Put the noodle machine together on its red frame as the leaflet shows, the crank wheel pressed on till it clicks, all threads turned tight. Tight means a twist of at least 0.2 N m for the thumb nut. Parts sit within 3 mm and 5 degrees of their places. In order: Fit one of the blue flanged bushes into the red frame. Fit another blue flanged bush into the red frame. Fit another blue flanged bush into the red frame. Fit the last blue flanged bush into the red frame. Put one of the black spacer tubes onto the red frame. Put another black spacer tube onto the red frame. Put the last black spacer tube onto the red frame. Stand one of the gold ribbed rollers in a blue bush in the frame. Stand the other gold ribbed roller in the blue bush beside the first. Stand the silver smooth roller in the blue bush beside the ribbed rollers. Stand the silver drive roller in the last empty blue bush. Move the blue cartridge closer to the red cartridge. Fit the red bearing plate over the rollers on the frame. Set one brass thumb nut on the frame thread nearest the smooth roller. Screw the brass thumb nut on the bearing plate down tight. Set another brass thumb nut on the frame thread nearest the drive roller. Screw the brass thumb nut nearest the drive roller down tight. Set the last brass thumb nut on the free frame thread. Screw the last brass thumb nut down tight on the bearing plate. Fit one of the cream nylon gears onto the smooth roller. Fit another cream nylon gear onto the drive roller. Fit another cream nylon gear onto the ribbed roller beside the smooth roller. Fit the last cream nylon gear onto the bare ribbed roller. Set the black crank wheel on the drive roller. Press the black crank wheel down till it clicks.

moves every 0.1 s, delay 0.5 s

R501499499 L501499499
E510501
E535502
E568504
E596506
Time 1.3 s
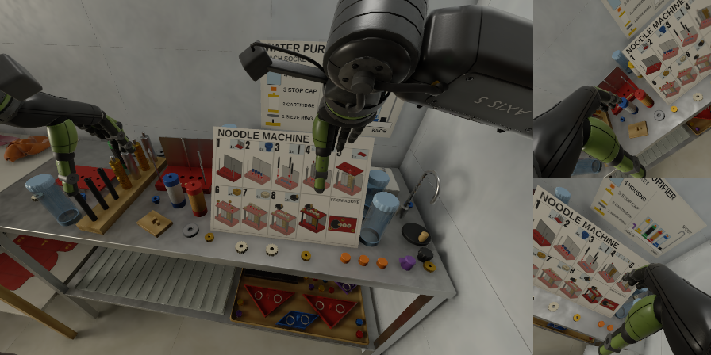C540 R525556328500600500525500597096t515488623i521606624m504606625r487607622l472604602e591526285 L433558326499600499475499403096t515512623i521394624m504394625r487393622l472396602e374532253 E515540

E607507
E597506
R500499498 E568504
hold
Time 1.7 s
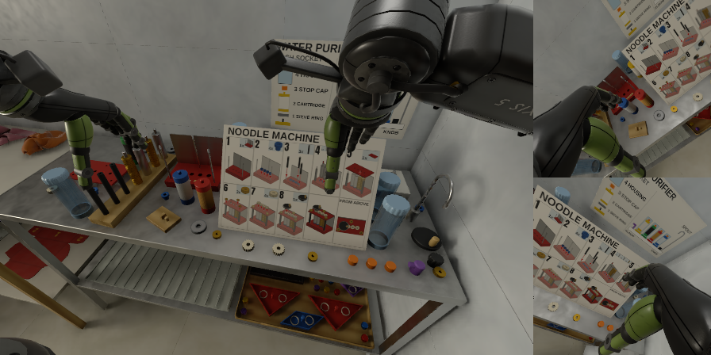C540 R533556326500600500533500595096t515488623i521606624m504606625r487607622l472604602e595526278 L441558331499600499468499405096t515512623i521394624m504394625r487393622l472396602e376532263 E519540

hold
hold
hold
hold
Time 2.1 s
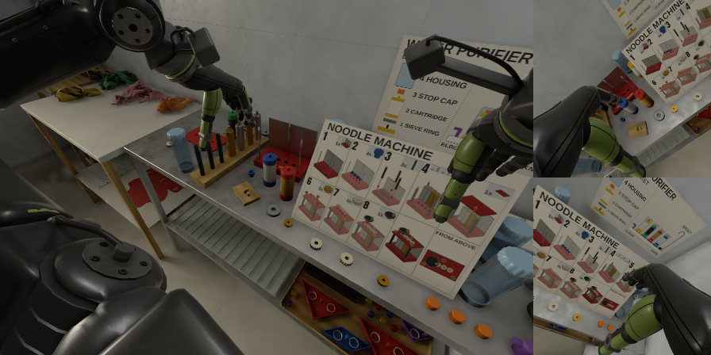C542 R570556305500600500569500573096t515488623i521606624m504606625r487607622l472604602e607526236 L488557347499600500432499427096t515512623i521394624m504394625r487393622l472396602e401532312 E543542

hold
L500498498
R500496498e500496501 L500495498e500497500
R500489498e500489501 L500488498e500490500
R500482499e500483501 L500482499e500483500
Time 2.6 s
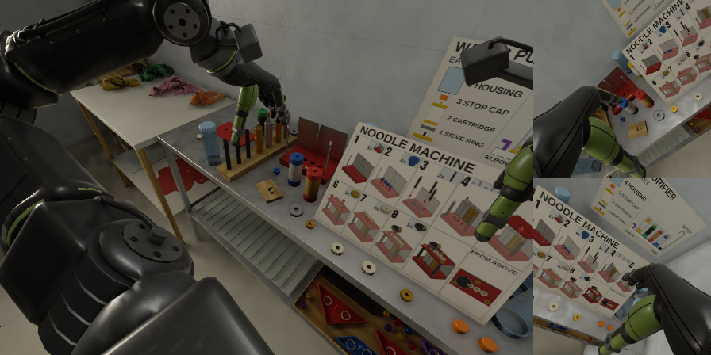C542 R576556299500600500575500567096t515488623i521606624m504606625r487607622l472604602e607525227 L498557348499600500426499433096t515512623i521394624m504394625r487393622l472396602e409532320 E548542

R500481499e499482501 L500481499e500482499
R500486498e499487501 L501486499e500487500
R500494498e500494500
L500498498
hold
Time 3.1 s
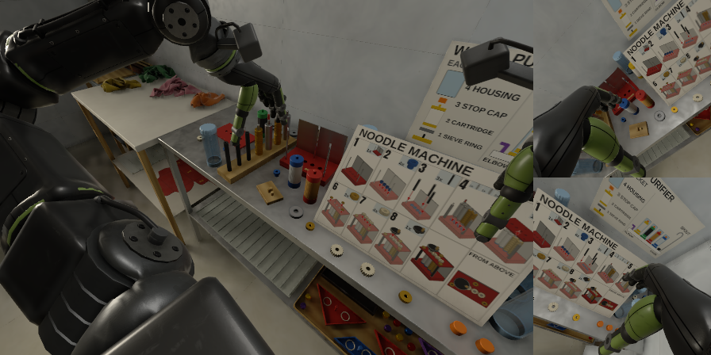C542 R576556299500600500575500567096t515488623i521606624m504606625r487607622l472604602e607527227 L498557348499600500426499433096t515512623i521394624m504394625r487393622l472396602e409533320 E548542

hold
L500498498
hold
B500504499
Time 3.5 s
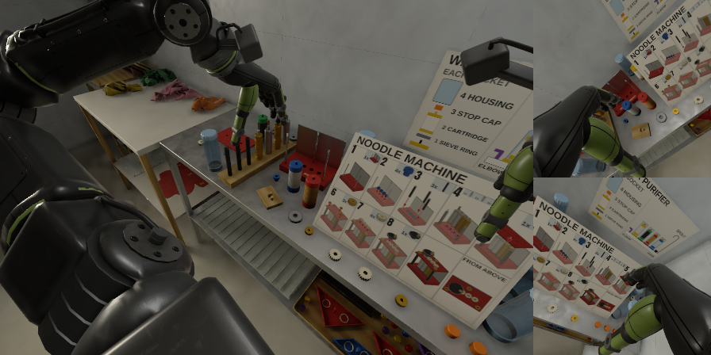C542 R576556299500600500575500567096t515488623i521606624m504606625r487607622l472604602e607526227 L498557348499600500426499433096t515512623i521394624m504394625r487393622l472396602e409532320 E548542

B500510498
B500516497
B501522497
B501528496
B501533495
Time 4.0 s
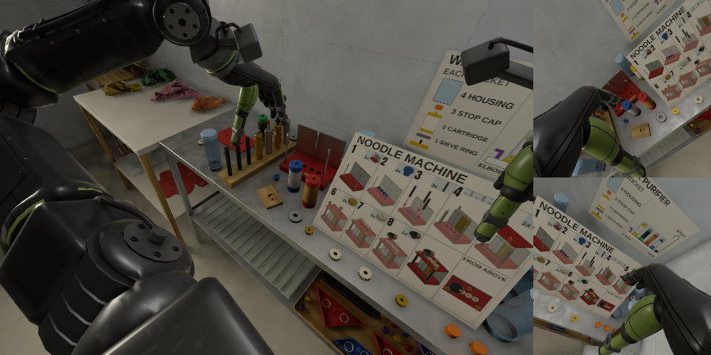C542 R576556299500600500575500567096t515488623i521606624m504606625r487607622l472604602e607525227 L498557348499600500426499433096t515512623i521394624m504394625r487393622l472396602e408532320 E548542

B501537493
B501542493
B501547492
B502550492
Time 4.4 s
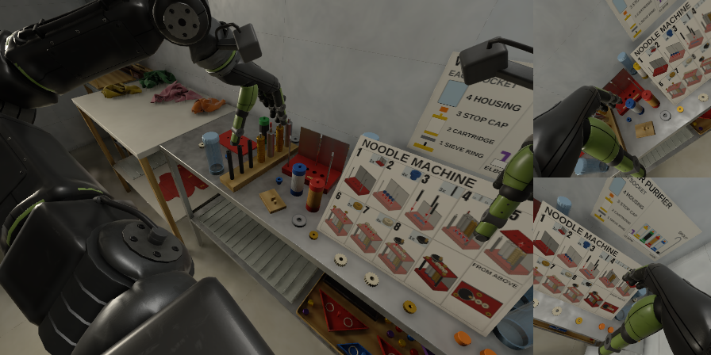C542 R576556300500600500575500567096t515488623i521606624m504606625r487607622l472604602e608525227 L498557349499600500426499433096t515512623i521394624m504394625r487393622l472396602e409532319 E548542

B502554491
B502557490
B502559490
B502560490
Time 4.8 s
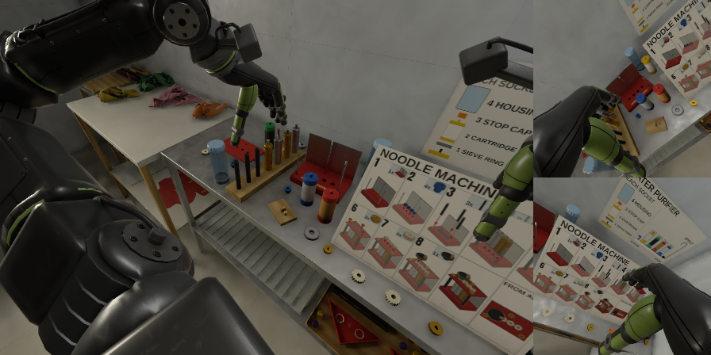C542 R576556299500600500574500567096t515488623i521606624m504606625r487607622l472604602e608525226 L498557348499600500426499433096t515512623i521394624m504394625r487393622l472396602e409532318 E548542

B501562490
B501562489
B502561489
B502560490
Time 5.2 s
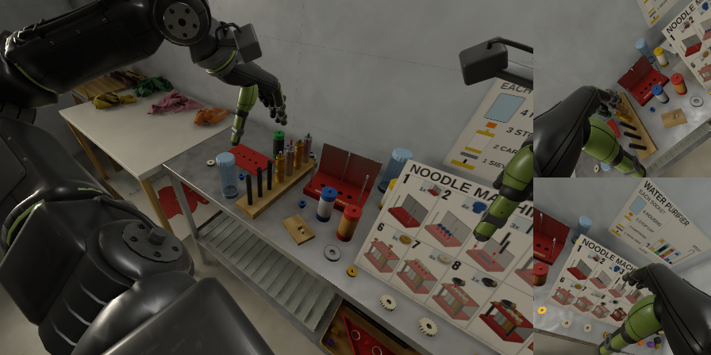C542 R576556299500600500575500567096t515488623i521606624m504606625r487607622l472604602e609525225 L498557348499600500426499433096t515512623i521394624m504394625r487393622l472396602e410532317 E548542

B502560490
B502557490
B502554491
B501551492
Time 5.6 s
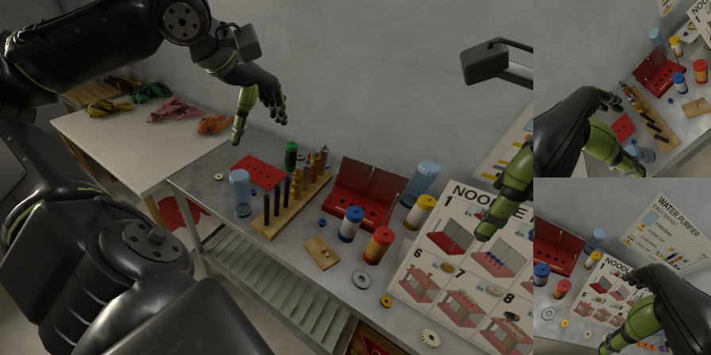C542 R576556299500600500575500567096t515488623i521606624m504606625r487607622l472604602e610525225 L498557348499600500426499433096t515512623i521394624m504394625r487393622l472396602e410532317 E548542

B501548492
B501544492
B502540493
B501534495
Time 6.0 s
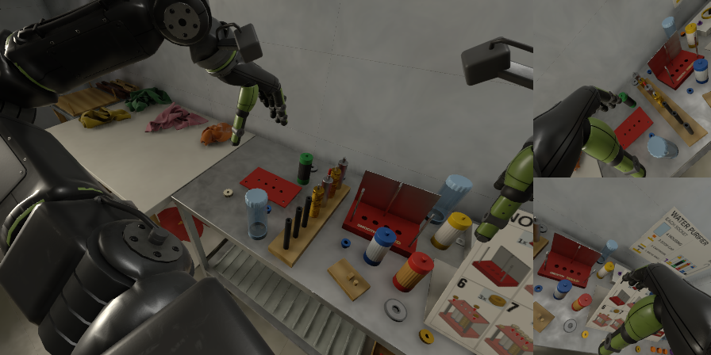C542 R576556299500600500575500567096t515488623i521606624m504606625r487607622l472604602e610525225 L498557348499600499426499433096t515512623i521394624m504394625r487393622l472396602e410532317 E548542

B501529495
B501523496
B500518497
B500512498
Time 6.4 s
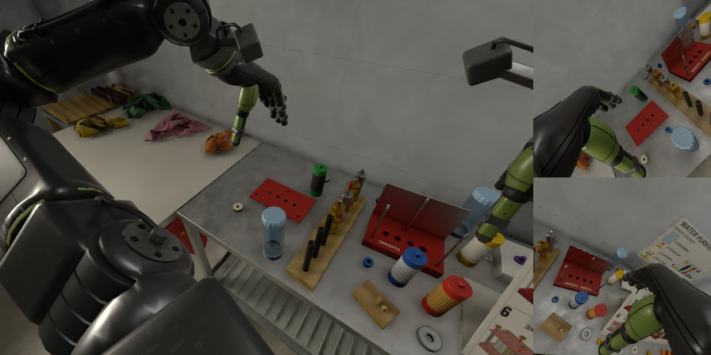C542 R576556299500600500575500567096t515488623i521606624m504606625r487607622l472604602e609525225 L498557348499600500426499433096t515512623i521394624m504394625r487393622l472396602e410531318 E548542

hold
hold
hold
hold
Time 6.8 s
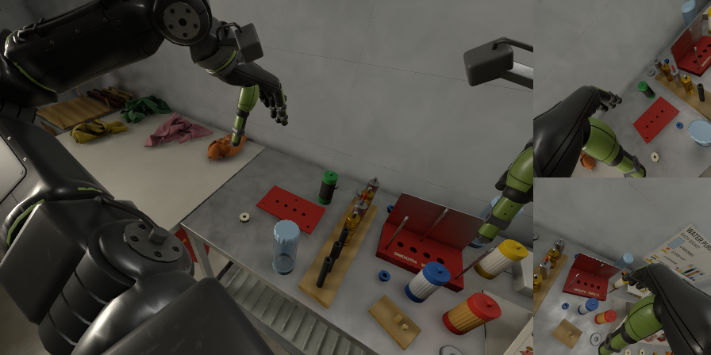C542 R576556299500600500575500567096t515488623i521606624m504606625r487607622l472604602e609525225 L498557348499600499426499433096t515512623i521394624m504394625r487393622l472396602e410531318 E548542

hold
hold
hold
hold
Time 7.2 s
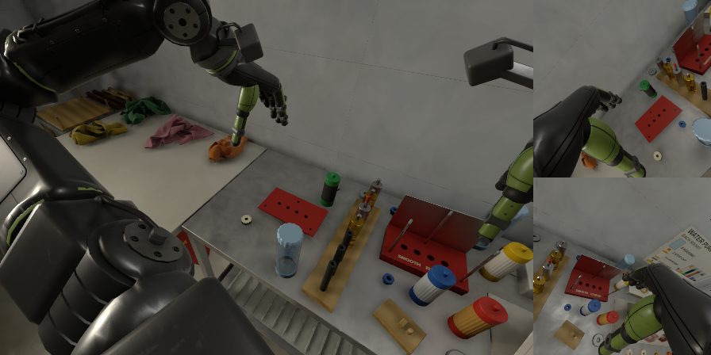C542 R576556299500600500575500567096t515488623i521606624m504606625r487607622l472604602e608525226 L498557348499600500426499433096t515512623i521394624m504394625r487393622l472396602e409531319 E548542

hold
hold
hold
L500499499
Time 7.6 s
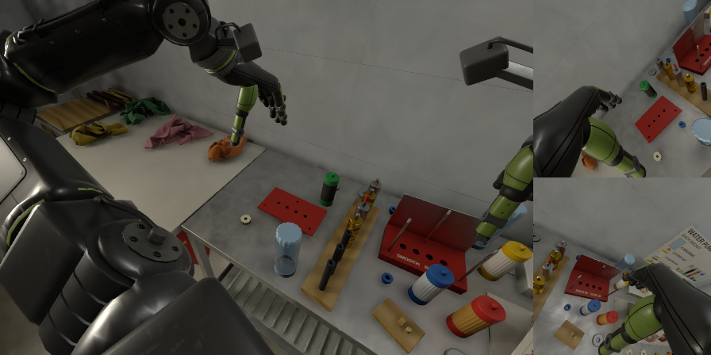C542 R576556299500600500575500567096t515488623i521606624m504606625r487607622l472604602e607525227 L498557348499600500426499433096t515512623i521394624m504394625r487393622l472396602e408532320 E548542

L500500500499500499500
L501501501498499498500e499511505
L502502503498499497500e502518510
L504504504497499496500e502523512
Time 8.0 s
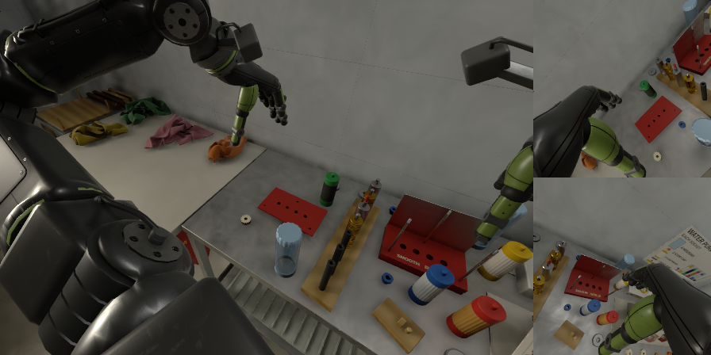C542 R576556299500600500575500567096t515488623i521606624m504606625r487607622l472604602e607525227 L498557348499600500426499433096t515512623i521394624m504394625r487393622l472396602e408532320 E548542

L507506504496500495500e506526515
L511506504496501496500e512528520
L516506503496502496500e516527522
L521506501496503497500
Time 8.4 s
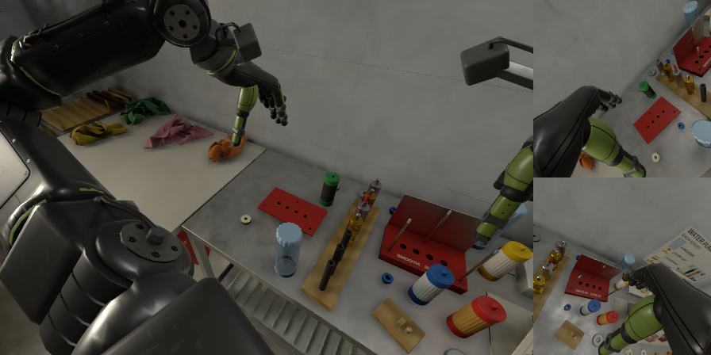C542 R576556299500600500575500567096t515488623i521606624m504606625r487607622l472604602e607525227 L498558349501600498426499432096t515512623i521394624m504394625r487393622l472396602e409534321 E548542

L526503498498504498500e528521525
Re500499500 L530501496499505500500e533516526
L532498494501506501500e535509525
Re499499501 L533494491503506502500e537501523
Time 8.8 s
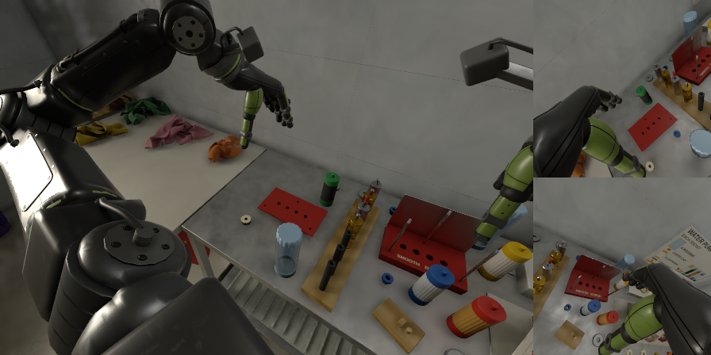C542 R576556299500600500575500567096t515488623i521606624m504606625r487607622l472604602e607525227 L502561351508599492426500433096t515512623i521394624m504394625r487393622l472396602e412544327 E548542

Re499500501 L531493490504505503500e536496519
L527491490505505503500e534493515
L524491489506505503500e530490511
L520491490506503503500e525487508
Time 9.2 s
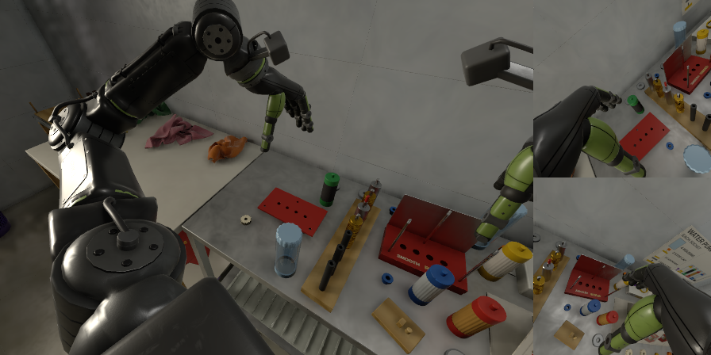C542 R576556299500600500575500567096t515488623i521606624m504606625r487607622l472604602e607525226 L513563351509599488422499438096t515512623i521394624m504394625r487393622l472396602e423554338 E548542

L515492492505502503500e520490506
L510493494503501502500e514493504
L505497496502501501500e508497502
Le501498500
